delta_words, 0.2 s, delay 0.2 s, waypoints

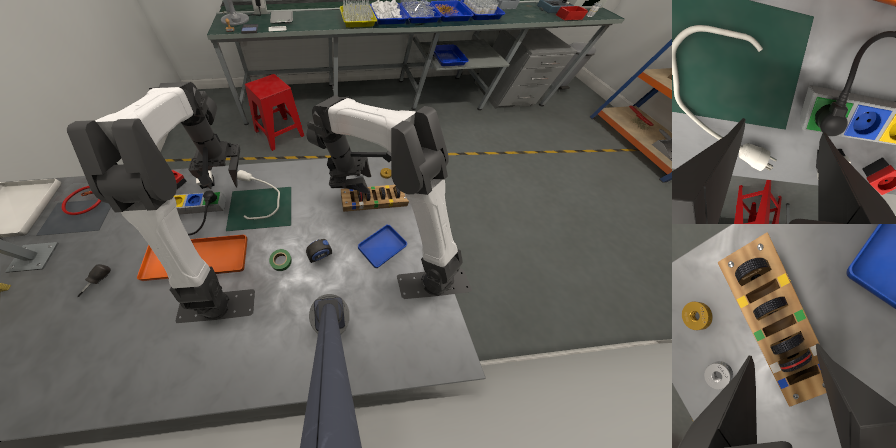R 100 534 470, 34 94 -2, -15 4 -99, 62. L -348 529 457, -2 100 1, -99 -2 -10, 75. Camera 630, 0 86 51, 100 0 0

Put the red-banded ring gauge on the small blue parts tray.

R left 13 down 5 near 3 tipnear 1 ccw 8 tipright 1
